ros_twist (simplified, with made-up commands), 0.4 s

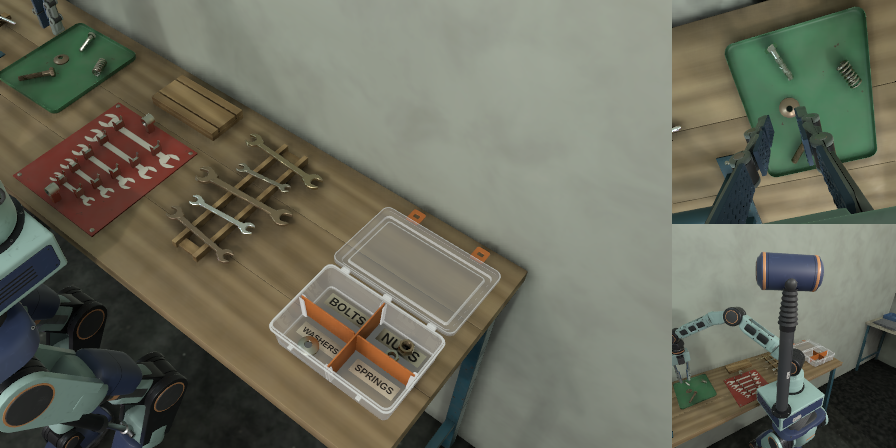R 473 445 902, 0 0 -100, 4 -100 0, 29. Base. Camera -140 -866 1851, 48 40 -79, 64 -77 0

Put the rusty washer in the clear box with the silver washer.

twist: {linear: {x: -0.021, y: -0.015, z: -0.120}, angular: {x: 0.00, y: 0.00, z: 0.00}}
gripper: {position: 0.051}
cmd_vel: {linear: {x: 0.000, y: 0.000}, angular: {z: 0.000}}
